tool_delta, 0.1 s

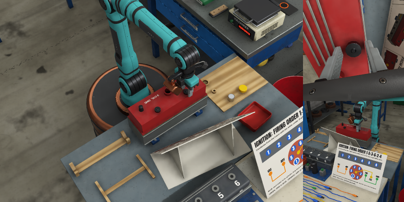R 63 1357 1023, 0 100 0, 60 0 -80, 41. Camera 1553, -6 81 58, 100 7 0

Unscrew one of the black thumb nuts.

R500500504500500500500
